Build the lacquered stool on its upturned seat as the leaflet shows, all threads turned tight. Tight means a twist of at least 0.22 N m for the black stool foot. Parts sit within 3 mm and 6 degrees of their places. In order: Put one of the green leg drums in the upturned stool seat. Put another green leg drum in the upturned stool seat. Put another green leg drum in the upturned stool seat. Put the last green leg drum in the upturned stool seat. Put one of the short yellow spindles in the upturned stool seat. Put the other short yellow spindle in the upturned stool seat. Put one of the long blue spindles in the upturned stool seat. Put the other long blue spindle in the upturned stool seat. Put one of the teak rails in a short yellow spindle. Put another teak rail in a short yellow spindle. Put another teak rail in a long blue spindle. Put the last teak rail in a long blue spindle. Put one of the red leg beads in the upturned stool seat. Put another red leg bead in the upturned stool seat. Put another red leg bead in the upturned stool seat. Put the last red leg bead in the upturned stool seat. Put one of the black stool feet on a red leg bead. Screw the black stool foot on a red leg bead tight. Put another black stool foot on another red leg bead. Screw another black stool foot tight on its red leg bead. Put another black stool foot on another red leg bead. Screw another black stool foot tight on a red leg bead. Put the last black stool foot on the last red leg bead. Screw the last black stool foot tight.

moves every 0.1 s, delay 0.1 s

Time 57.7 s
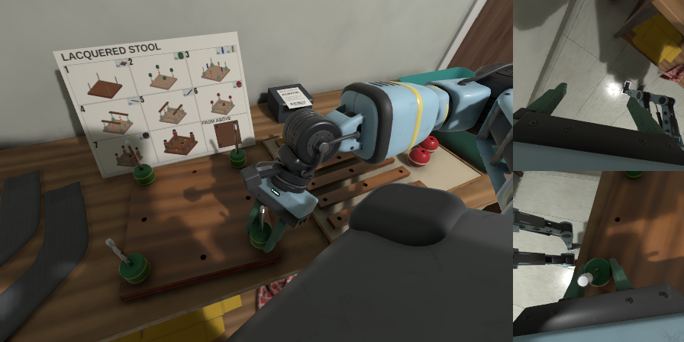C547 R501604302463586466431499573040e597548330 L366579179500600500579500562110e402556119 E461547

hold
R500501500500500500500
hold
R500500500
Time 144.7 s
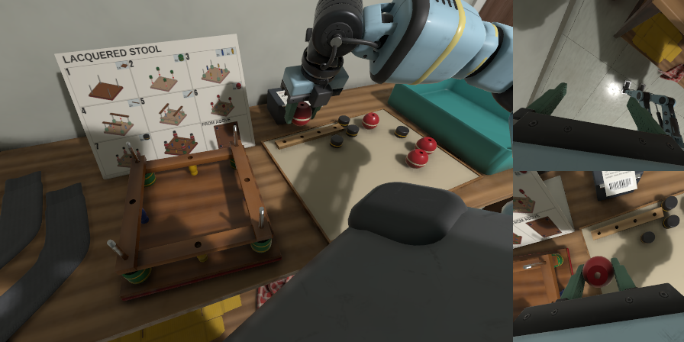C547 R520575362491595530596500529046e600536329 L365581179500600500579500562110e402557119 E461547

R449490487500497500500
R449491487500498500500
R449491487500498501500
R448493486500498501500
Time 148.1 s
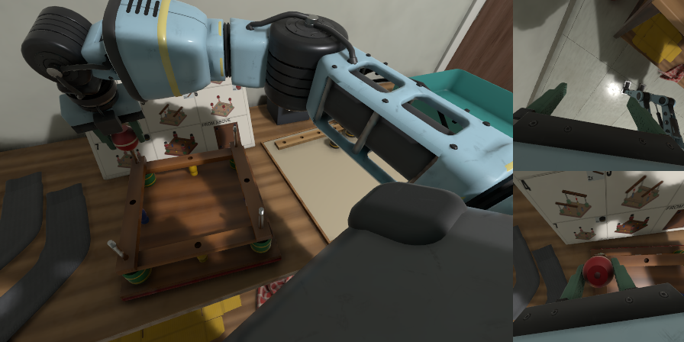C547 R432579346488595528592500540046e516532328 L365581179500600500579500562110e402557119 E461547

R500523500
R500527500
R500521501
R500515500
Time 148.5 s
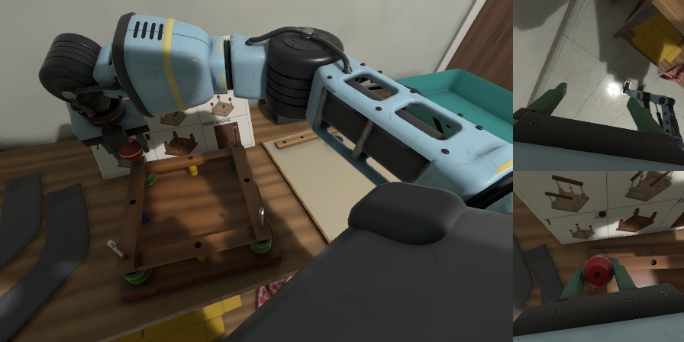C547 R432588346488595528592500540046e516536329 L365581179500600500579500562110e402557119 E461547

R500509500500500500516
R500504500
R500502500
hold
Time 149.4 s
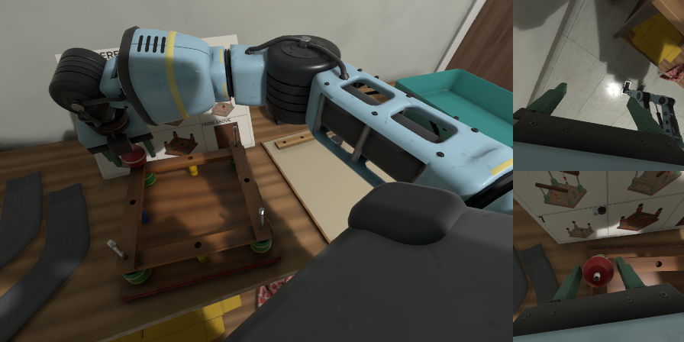C547 R432590346488595528592500540062e516538329 L365581179500600500579500562110e402557119 E461547

R518457506500500500503
R531462512
R542475517500501500500
R549488519e546491516
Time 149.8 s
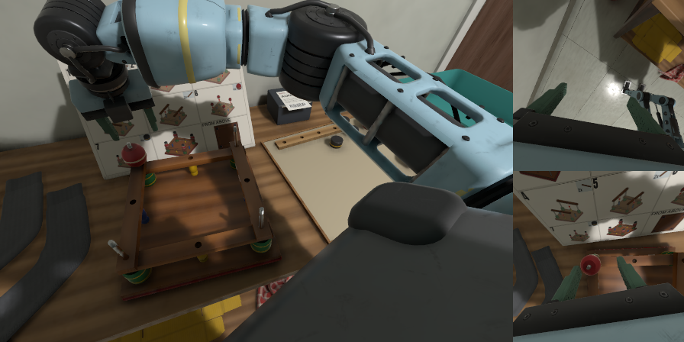C547 R442572350487595529592500540065e529529334 L365581179500600500579500562110e402557120 E461547

R552497520e550496515
R552504520
R551508520500501500500
R551511520
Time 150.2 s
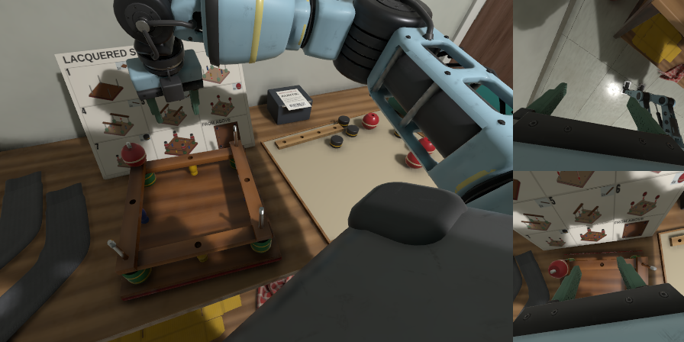C547 R465570359487595529592500539065e551529339 L365581179500600500579500562110e402557119 E461547

R550510520500501499500
R551510519
R552510519499501500500
R551510520499501500500
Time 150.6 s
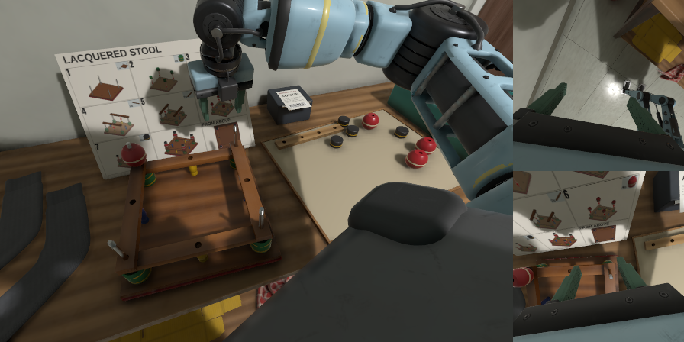C547 R487575367488595529593500538065e573533339 L365581179500600500579500562110e402557119 E461547

R550510520500501500500e543505491
R550510519
R551509520500501500500
R552510520500502499500
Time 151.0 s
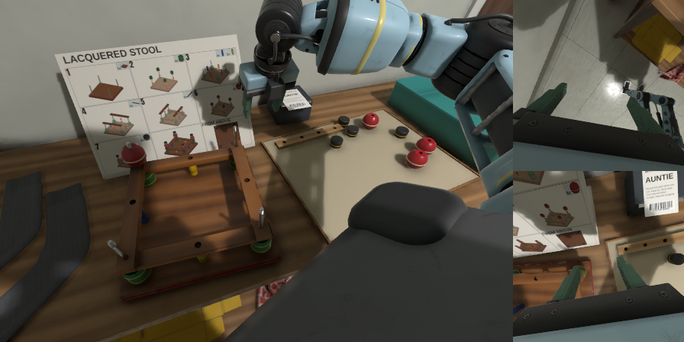C547 R507579374488595529593500537065e587535335 L365581179500600500579500562110e402557119 E461547

R551510520
R551510520500501500500
R551510520
R551510519500501500500
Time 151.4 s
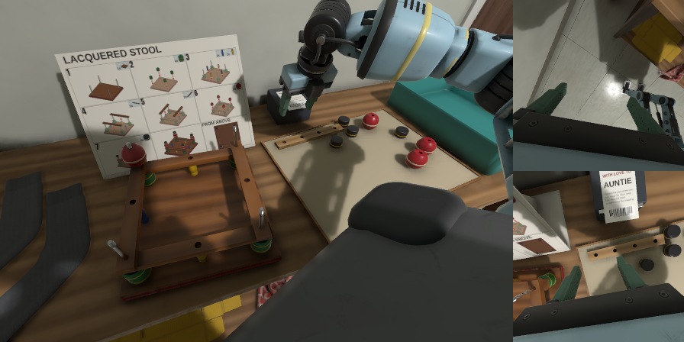C547 R532584384489595529594500535065e605540326 L365581179500600500579500562110e402557119 E461547

R551510520
R551510520500501500500
R551510519500501500500
R551510519
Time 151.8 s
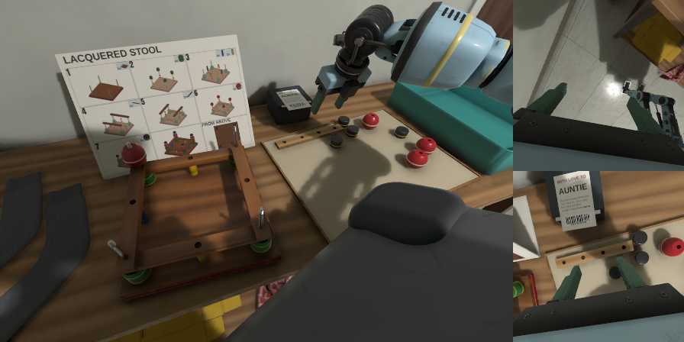C547 R555588392489595529594501534065e614542319 L365581179500600500579500562110e402557119 E461547

R551510520500501500500
R550510520
R550510519
R544511517501501499500
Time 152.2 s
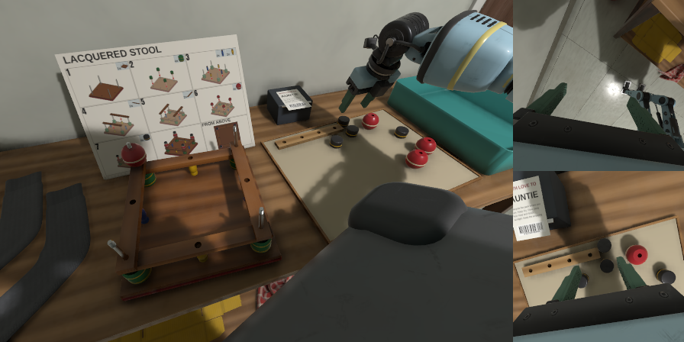C547 R574592399489595529594501533065e618542315 L365581179500600500579500562110e402557119 E461547

R537511514
R526511510500501500500
R516510506
R507507503
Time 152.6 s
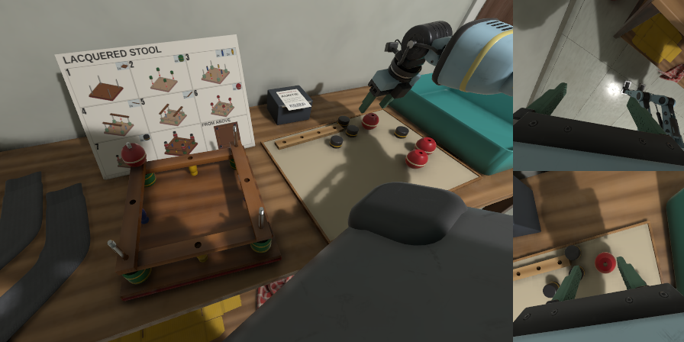C547 R591598405489595530595501532065e618543315 L365581179500600500579500562110e402557119 E461547

hold
hold
hold
hold
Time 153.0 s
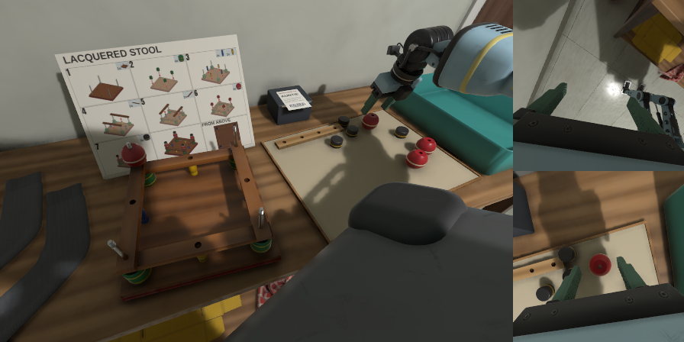C547 R592599406490595530595500532065e618543315 L365581179500600500579500562110e402557119 E461547

R500510500
R500521500
R500526500
R500524500
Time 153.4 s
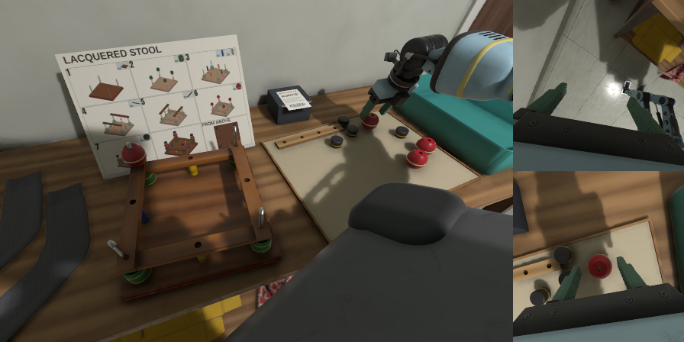C547 R592606406490595530595500532065e618544315 L365581179500600500579500562110e402557119 E461547

R500519500
R500513500
R500507500
hold
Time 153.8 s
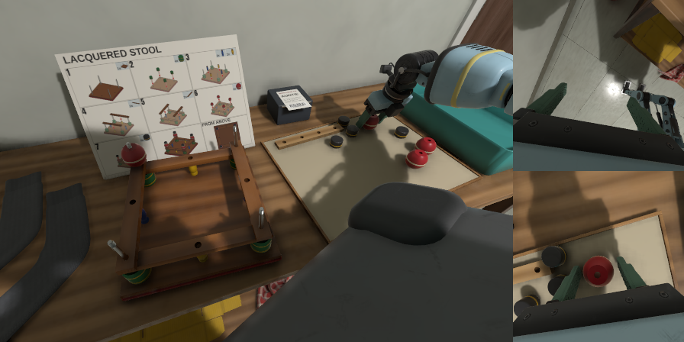C547 R592612406490595530595500532065e617544316 L365581179500600500579500562110e402557119 E461547

hold
R500500499500500500460
R500500499500500500460
R500500500500500500460
hold
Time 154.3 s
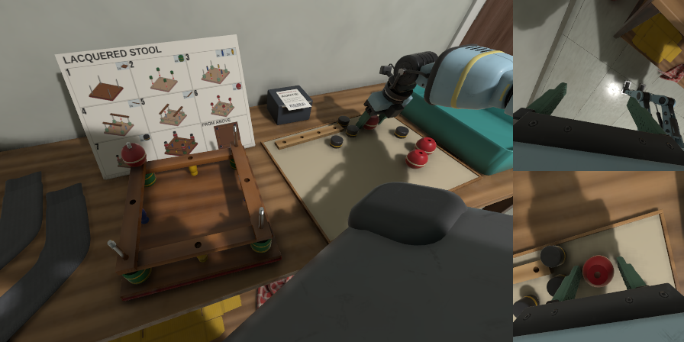C547 R592612406490595530595500532065e617544316 L365581179500600500579500562110e402557119 E461547

hold
R500500500500500500460
R500500500500500500490
R500500500500500500490
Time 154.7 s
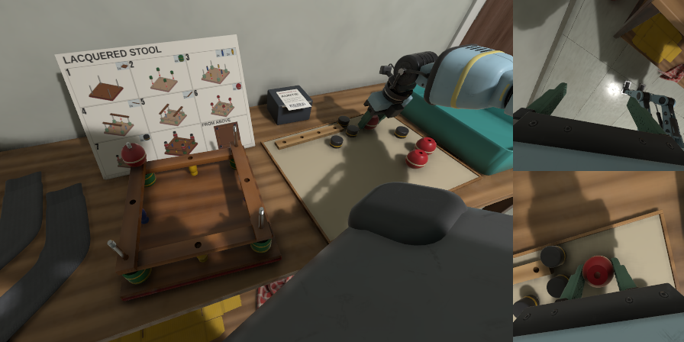C547 R592612406490595530595500532047e617544316 L365581179500600500579500562110e402557119 E461547

R500500500500500500490
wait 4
R499488500
R497476498
R487468493
R475466487500499500500
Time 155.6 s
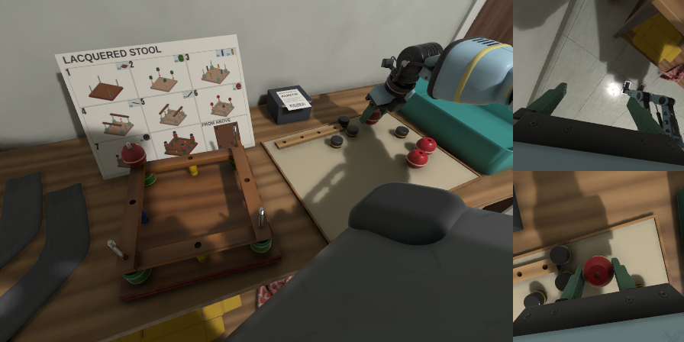C547 R590604405490595530595500532047e618543315 L365581179500600500579500562110e402557119 E461547

R465472481
R458481477500499500500
R455486476
R455487476499499500500
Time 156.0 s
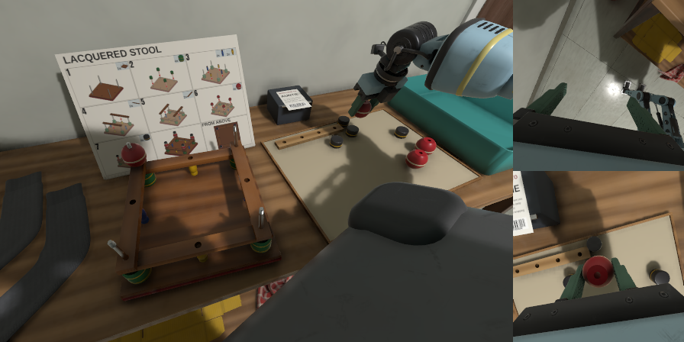C547 R575595397490595530594500533047e620542313 L365581179500600500579500562110e402557119 E461547

R454487476499498500500
R454487476
R454487476500499500500
R455487476500498500500
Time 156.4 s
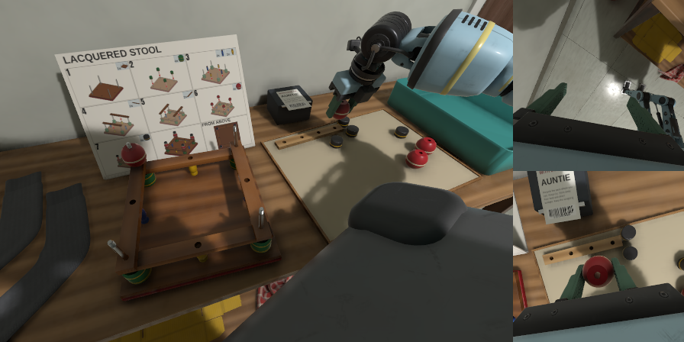C547 R552588385489595530594500535047e616542317 L365581179500600500579500562110e402557119 E461547

R455487476e484497515
R455488476e480497517
R454487476499499500500e477497518
R454488475499498500500e473496519
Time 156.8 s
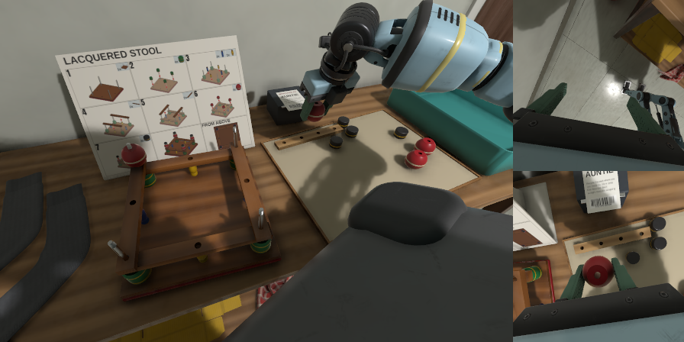C547 R535584376489595529593500536047e610541322 L365581179500600500579500562110e402557119 E461547

R454486475
R455487476500499500500
R456487476500498500500
R457488477
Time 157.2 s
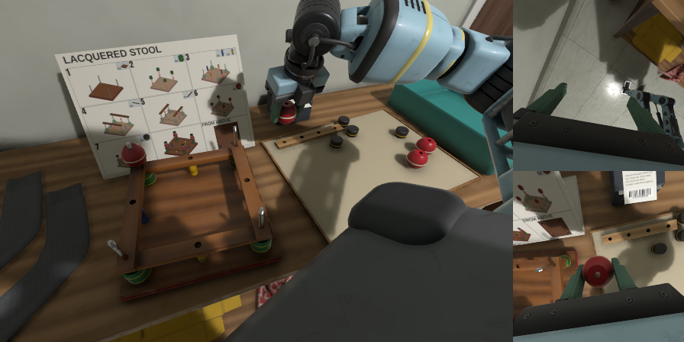C547 R515577366488595529592500538047e597540330 L365581179500600500579500562110e402557119 E461547

R461489480500499501500
R467490483e470493510
R476493487e479493506
R484495491
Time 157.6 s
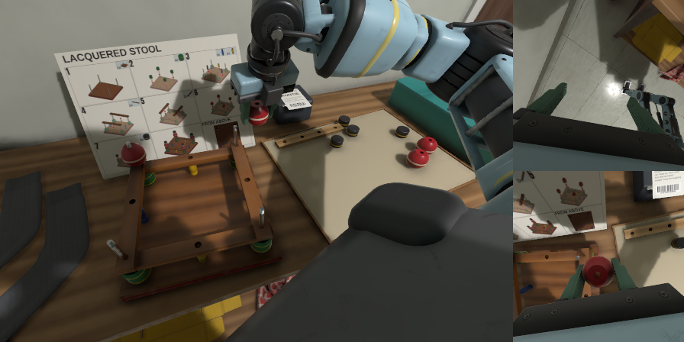C547 R499572357487595529592500539047e581536337 L366580179500600500579500562110e402557119 E461547

R492497496
R498501499
hold
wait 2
R492501504
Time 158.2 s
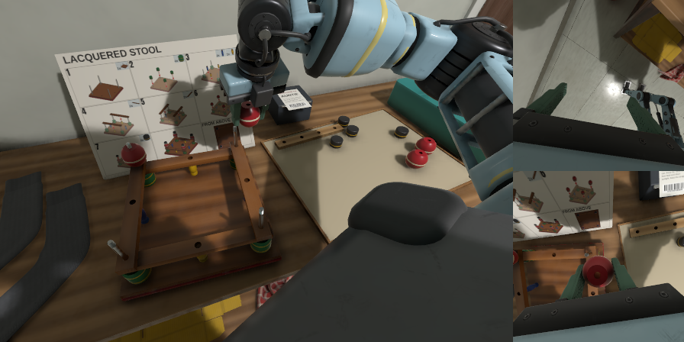C547 R496572356487595529592501539047e579536338 L365581179500600500579500562110e402557119 E461547

R483502508
R480505509
R483507508
R490509505501499500500
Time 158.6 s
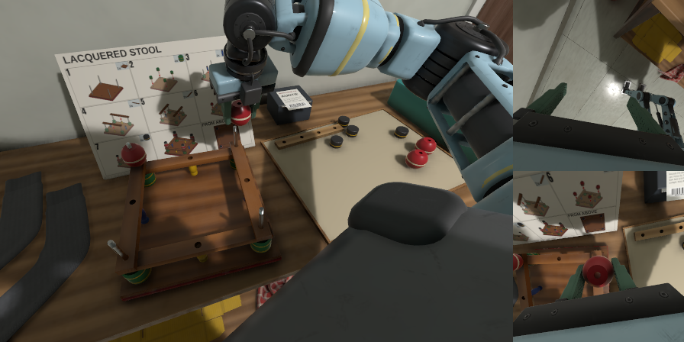C547 R490574359487595529592500539047e572537339 L365581179500600500579500562110e403557119 E461547

R497511502
R500510500
R500509500
hold
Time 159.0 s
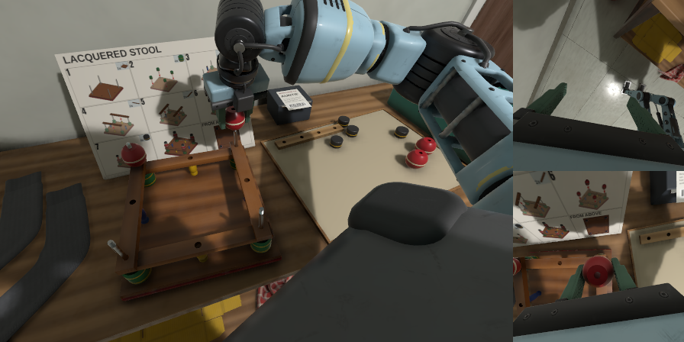C547 R488577360487595529592500540047e571538339 L365581179500600500579500562110e402557119 E461547

R500502500
hold
hold
R500512500
R500524500
